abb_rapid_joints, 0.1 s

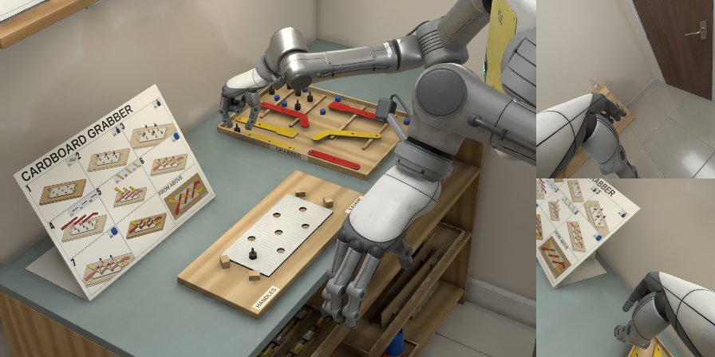R joints 9 41 -18 96 22 -55 32, 622 -444 103, 7 0 -100, 99 -10 7, 15, tips 15 29 134, 16 73 135, 7 47 80, -11 44 72. L joints 120 137 -102 137 -108 92 -111, 325 507 480, 0 -1 -100, -64 -76 1, 104, tips 9 10 133, 25 -112 135, 6 -113 135, -11 -113 131. Torso joints 912. Base. Camera 345 1254 1159, 10 -81 -58, -99 -10 -4
T_ROB_R: MoveAbsJ [9.0,41.5,-17.7,95.7,22.3,-54.5,31.9], vmax, fine, tool0;
T_ROB_R: g_MoveTo 14.8;
T_ROB_R: Set_thumb [15.0,29.0,134.1];
T_ROB_R: Set_index [16.2,73.3,135.1];
T_ROB_R: Set_middle [7.1,46.8,79.9];
T_ROB_R: Set_ring [-11.1,43.7,71.5];
T_ROB_L: MoveAbsJ [119.6,136.9,-101.6,136.8,-107.5,91.5,-111.3], vmax, fine, tool0;
T_ROB_L: g_MoveTo 103.7;
T_ROB_L: Set_thumb [8.8,9.9,133.1];
T_ROB_L: Set_index [24.9,-112.5,134.8];
T_ROB_L: Set_middle [6.5,-112.6,135.3];
T_ROB_L: Set_ring [-11.4,-113.1,131.3];
Set_torso [912.5];
Set_base [0.0,0.0,0.0];

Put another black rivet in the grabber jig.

T_ROB_R: MoveAbsJ [10.5,42.9,-15.4,89.2,23.9,-52.4,31.5], vmax, fine, tool0;
T_ROB_R: Set_thumb [15.5,29.0,134.2];
T_ROB_R: Set_index [15.8,72.5,135.4];
T_ROB_R: Set_middle [7.0,47.4,79.5];
T_ROB_R: Set_ring [-11.1,43.7,71.6];
Set_base [0.1,0.1,0.0];
